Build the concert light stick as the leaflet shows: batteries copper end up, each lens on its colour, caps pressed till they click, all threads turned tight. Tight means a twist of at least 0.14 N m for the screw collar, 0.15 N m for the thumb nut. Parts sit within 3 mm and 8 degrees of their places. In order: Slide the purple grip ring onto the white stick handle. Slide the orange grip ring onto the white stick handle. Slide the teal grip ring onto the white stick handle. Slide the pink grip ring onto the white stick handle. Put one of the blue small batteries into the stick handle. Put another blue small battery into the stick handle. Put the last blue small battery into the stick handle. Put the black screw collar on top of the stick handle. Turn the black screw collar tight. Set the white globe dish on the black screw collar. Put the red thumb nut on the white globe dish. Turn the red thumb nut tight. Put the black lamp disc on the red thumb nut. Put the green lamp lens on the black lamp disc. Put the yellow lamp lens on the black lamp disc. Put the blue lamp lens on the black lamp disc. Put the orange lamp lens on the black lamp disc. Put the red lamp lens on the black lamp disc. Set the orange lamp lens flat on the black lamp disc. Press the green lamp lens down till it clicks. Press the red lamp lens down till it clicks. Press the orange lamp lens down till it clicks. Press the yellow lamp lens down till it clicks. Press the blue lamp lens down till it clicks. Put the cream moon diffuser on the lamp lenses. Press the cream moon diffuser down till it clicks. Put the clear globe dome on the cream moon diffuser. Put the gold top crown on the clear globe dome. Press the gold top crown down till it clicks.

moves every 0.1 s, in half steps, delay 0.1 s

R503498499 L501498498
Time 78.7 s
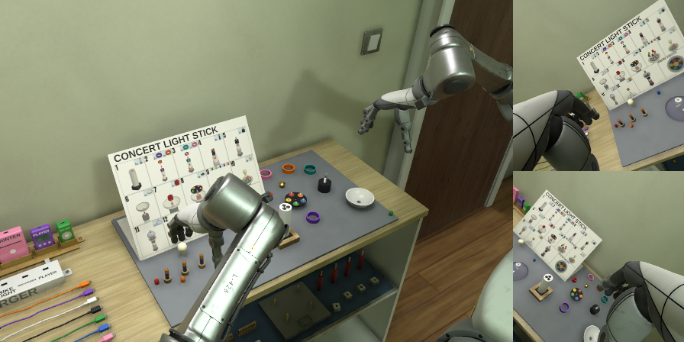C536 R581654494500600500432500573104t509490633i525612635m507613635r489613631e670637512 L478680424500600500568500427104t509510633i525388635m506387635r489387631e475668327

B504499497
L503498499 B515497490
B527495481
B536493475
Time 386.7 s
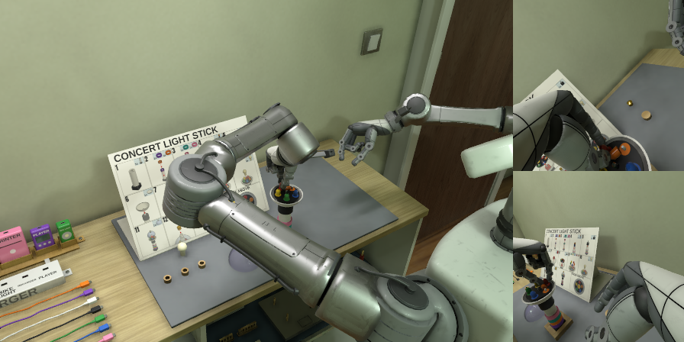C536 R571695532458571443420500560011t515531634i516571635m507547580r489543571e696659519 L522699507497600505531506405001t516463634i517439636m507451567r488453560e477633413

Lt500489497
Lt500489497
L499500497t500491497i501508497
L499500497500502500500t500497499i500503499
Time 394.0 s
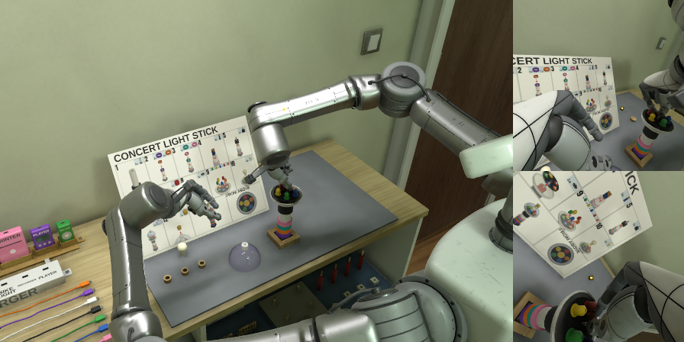C536 R526700506551586507466512593000t517540635i517563635m507547579r489543570e589627504 L480694472569571516522500403012t515469634i516429636m507453580r489457572e465686359

Rt500505498i500496499m500500497r500500497
Rt500505499m500500497
Rt500505499i501495499m500500497r500501498
Rt500505499
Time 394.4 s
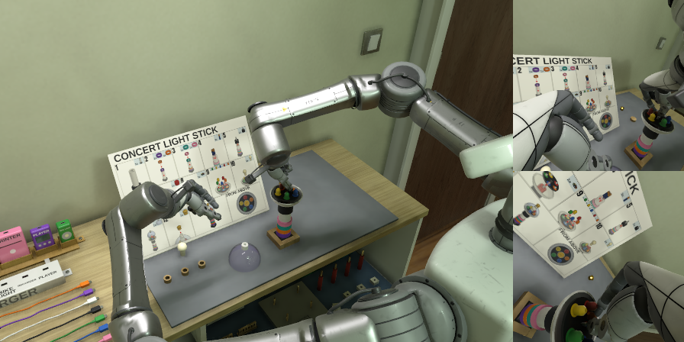C536 R526700506551586507466512593000t517540634i517563635m507547575r489543566e589627504 L480694472569571516522500403012t515469634i516429636m507453580r489457572e465686359

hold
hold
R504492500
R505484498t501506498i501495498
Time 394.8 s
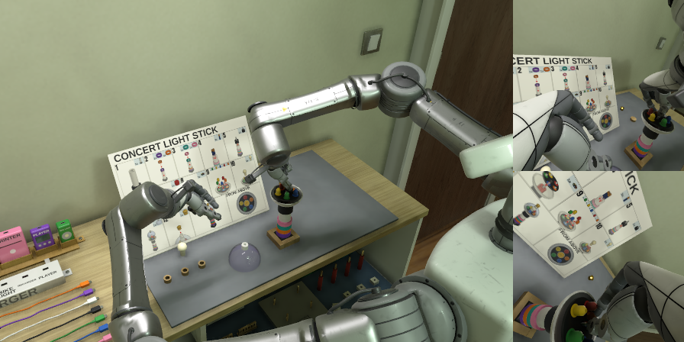C536 R526700506551586507466512593000t517540635i517563636m507547573r489544565e589626504 L480694472569571516522500403012t515469634i516429636m507453580r489457572e465686359

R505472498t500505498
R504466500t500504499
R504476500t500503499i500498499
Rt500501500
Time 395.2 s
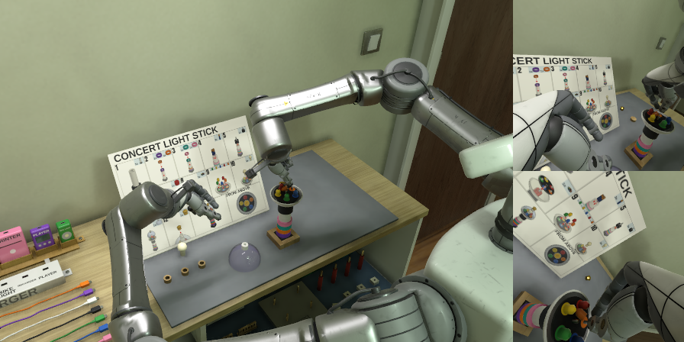C536 R526695506551586507466512593000t518544633i518559634m507547573r489544565e590624504 L480694472569571516522500403012t515469634i516429636m507453580r489457572e465686359

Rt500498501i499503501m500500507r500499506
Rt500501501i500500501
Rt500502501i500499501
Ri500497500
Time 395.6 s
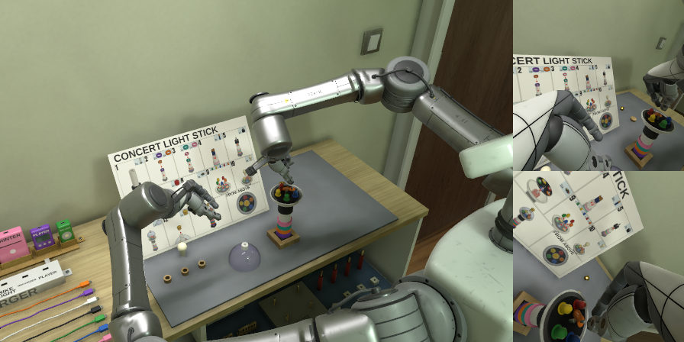C536 R526694506551586507466512593000t517543634i517561635m507547579r489543570e590623504 L480695472569571516522500403012t515469634i516429636m507453580r489457572e465686359

R503498499499496497500t499495500i499502500
R498498495497486492500t498491499i499506500
R494498489494474487500
R491498484493460480500i499504500
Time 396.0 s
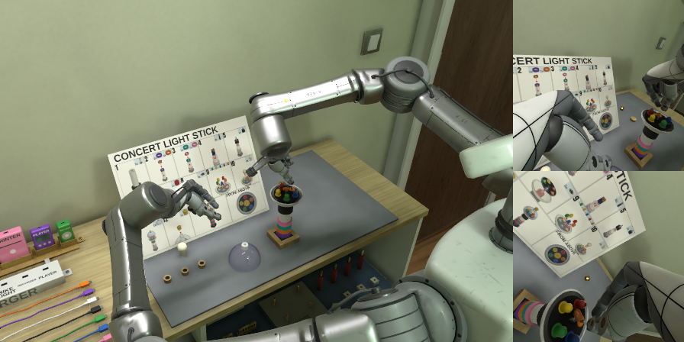C536 R526694506553584509462514591000t517541635i517562635m507547580r489543571e590623503 L480694472569571516522500403012t515469634i516429636m507453580r489457572e465686359

R490500481493452475500t500498500i500502500
R488500480495450474500
R490498481497454475500
R493498484499464480500
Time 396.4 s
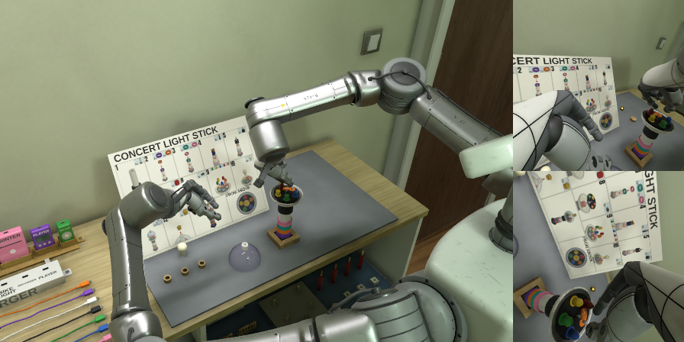C536 R524694503562575524438527574004t516536634i517565635m507547580r489543571e587623501 L480695472569571516522500403012t515469634i516429636m507453580r489457572e465686359

R497500490501476487500
R501500496500488496500
hold
hold
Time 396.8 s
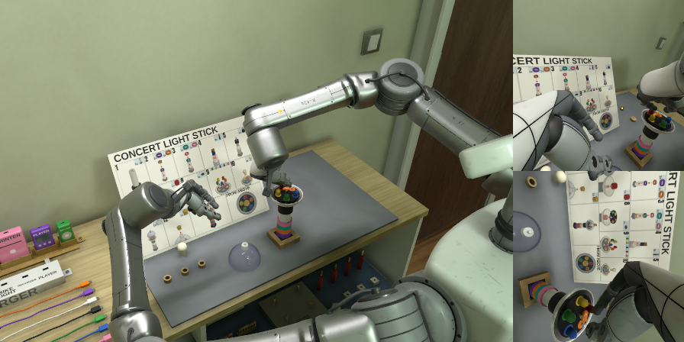C536 R522694501563568537428535560005t516536634i517566635m507547580r489543571e585622499 L480695472569571516522500403012t515469634i516429636m507453580r489457572e465686359

hold
R503506499
R502514501
R502516501
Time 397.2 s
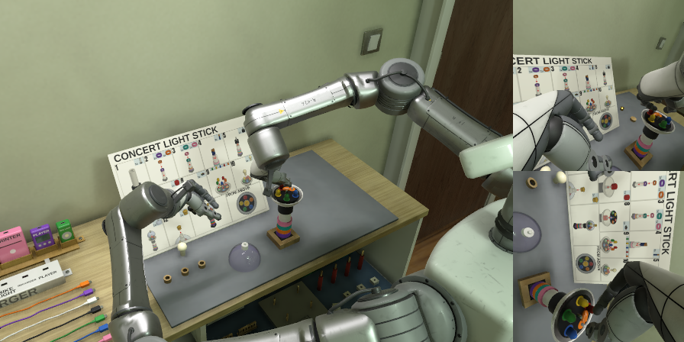C536 R522695501563569536428534560005t516536634i517566635m507547580r489543571e585622499 L480694472569571516522500403012t515469634i516429636m507453580r489457572e465686359

R503514499
R503512499
R504508500
R505504498
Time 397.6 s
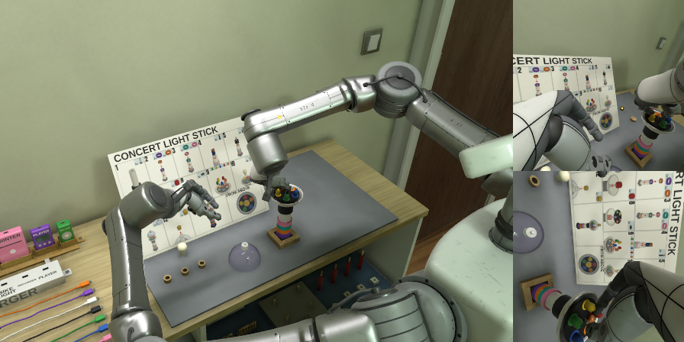C536 R522698501563569536428534560005t516536634i517566635m507547580r489543571e584624499 L480695472569571516522500403012t515469634i516429636m507453580r489457572e465686359

R507500499
R509498499
R512498498
R513498499
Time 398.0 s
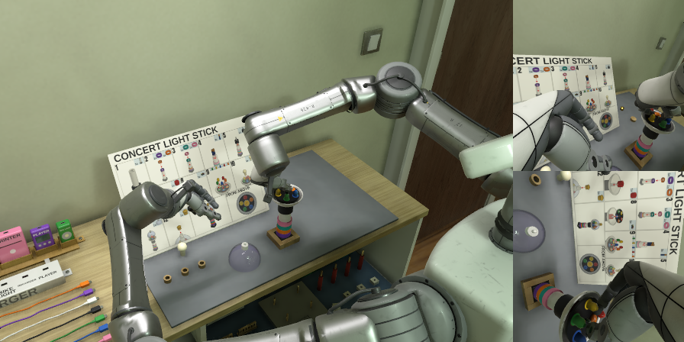C536 R523699501563569536428534560005t516536634i517566635m507547580r489543571e585625500 L480695472569571516522500403012t515469634i516429636m507453580r489457572e465686359

R513498501
R510498502
R508498501
hold
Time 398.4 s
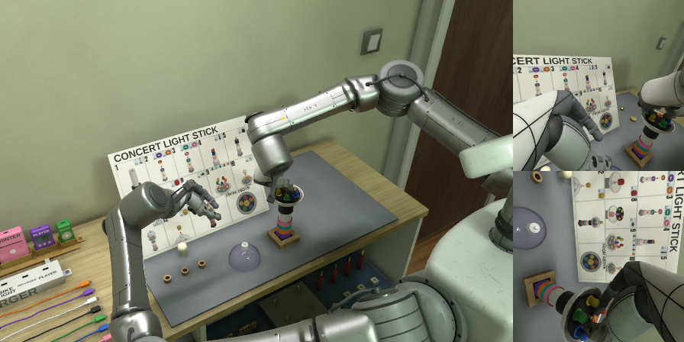C536 R525699501563569536428534560005t516536634i517566635m507547580r489543571e586624500 L480694472569571516522500403012t515469634i516429636m507453580r489457572e465686359

Ri499501500
hold
hold
hold
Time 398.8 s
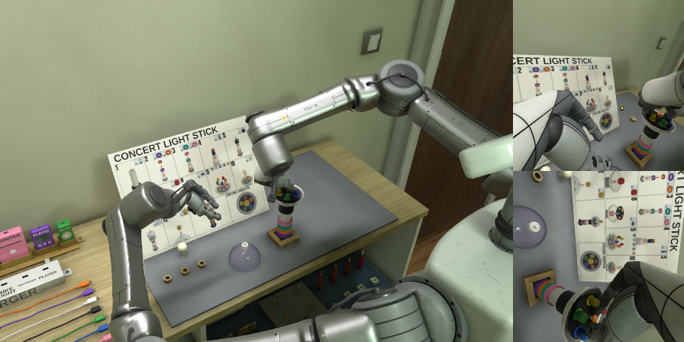C536 R525699501563569536428534560005t516536634i517566635m507547580r489543571e586624501 L480695472569571516522500403012t515469634i516429636m507453580r489457572e465686359

hold
R504498500
hold
hold
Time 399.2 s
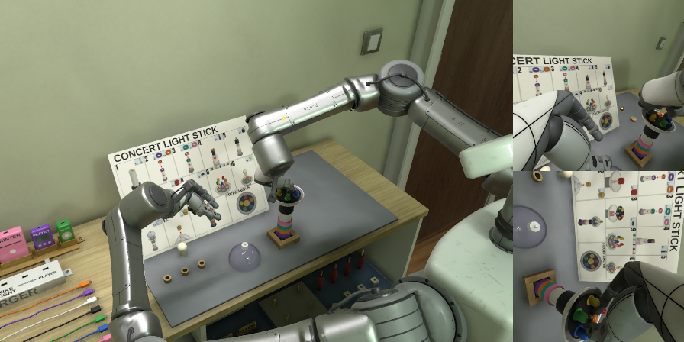C536 R525699501563569536428534560005t516535634i517566635m507547580r489543571e586624501 L480695472569571516522500403012t515469634i516429636m507453580r489457572e465686359

hold
R503498499
R500498500
R498498499
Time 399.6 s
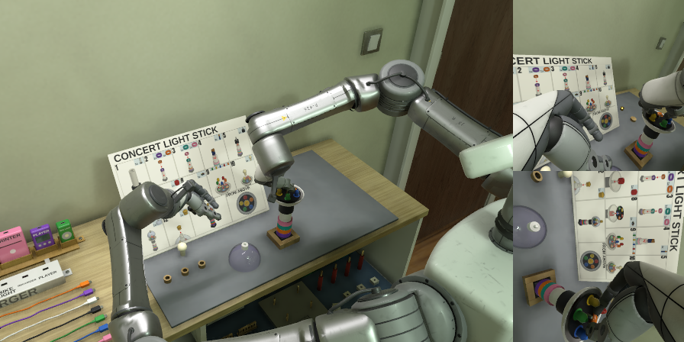C536 R525699501563569536428534560005t516535634i517566635m507547580r489543571e586624501 L480694472569571516522500403012t515469634i516429636m507453580r489457572e465686359

R496498499
R496496499
R498492499i500501501
R501488498
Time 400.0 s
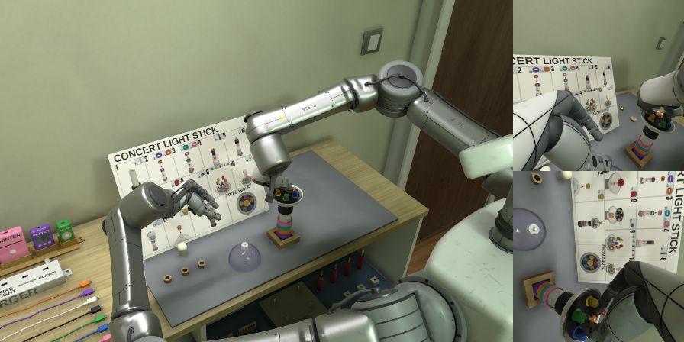C536 R524699501563568536428535560005t516535634i517566635m507547580r489543571e585624500 L480695472569571516522500403012t515469634i516429636m507453580r489457572e465686359

R501484498
R503478499
R503476499i500499499
R503484499
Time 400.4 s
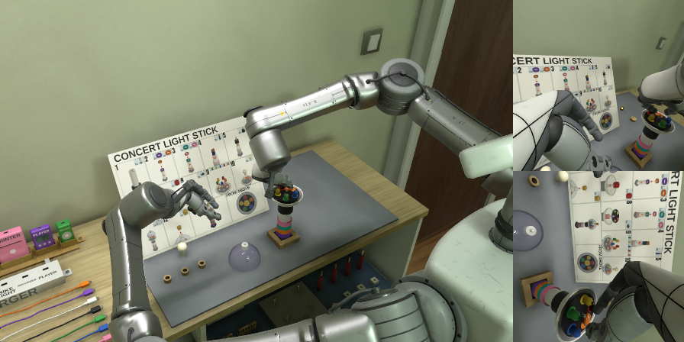C536 R523695501563569536428534560005t516535634i517567636m507547580r489543571e586623499 L480694472569571516522500403012t515469634i516429636m507453580r489457572e465686359

hold
R504498501
hold
hold
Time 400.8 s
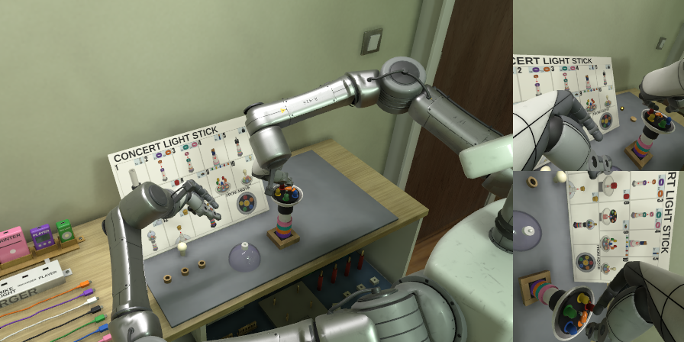C536 R523694501563569536428534560005t516535634i517566635m507547580r489543571e586621499 L480695472569571516522500403012t515469634i516429636m507453580r489457572e465686359

hold
R505498504500518506500
R509496510499536513500
R513496516498552521500
R517496522500566526500
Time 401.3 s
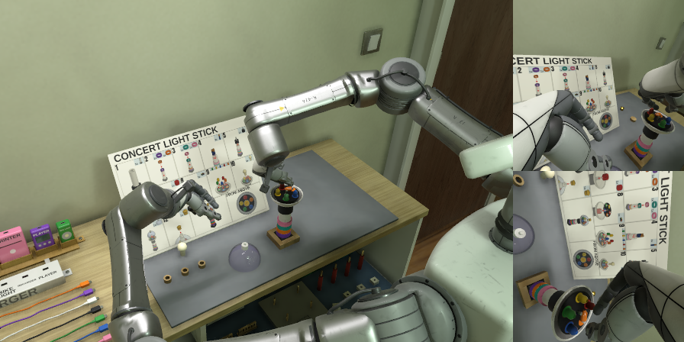C536 R524694502564572528435532569005t516535634i517566635m507547580r489543571e586622500 L480694472569571516522500403012t515469634i516429636m507453580r489457572e465686359

R519496523504570527500
R519498518509566525500e502496501
R516498513510552519500e500490496
R512496509507538514500e498492495
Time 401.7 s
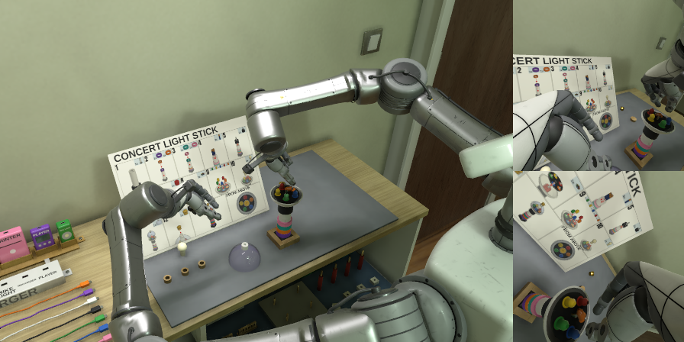C536 R527694505555583499471520594005t516535634i517566635m507547580r489543571e588623502 L480695472569571516522500403012t515469634i516429636m507453580r489457572e465686359

R507498505503520508500e496496494
R504498501e493502495
hold
hold
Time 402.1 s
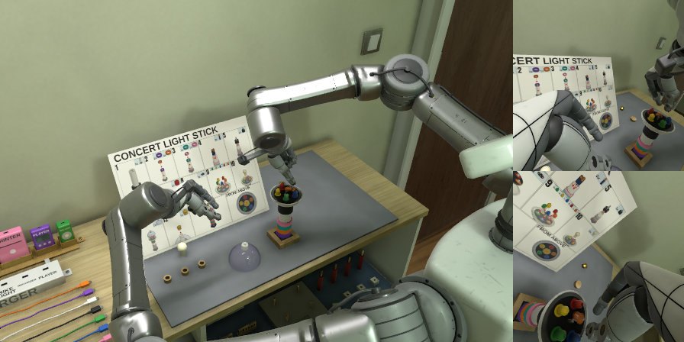C536 R528694506549587493487515598005t516535634i517566635m507547580r489543571e589621502 L480695472569571516522500403012t515469634i516429636m507453580r489457572e465686359

R501508496504498500500
R498518495508494501500
R500520496
R501518498504498501500
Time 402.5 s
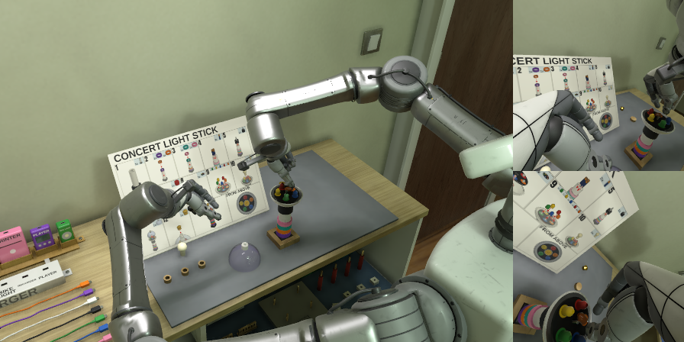C536 R527697506549587497485512598005t516535634i517566635m507547580r489543571e588621501 L480694472569571516522500403012t515469634i516429636m507453580r489457572e465686359

R504514501
R504510500
R504504501501498503500
R501500503502494505500
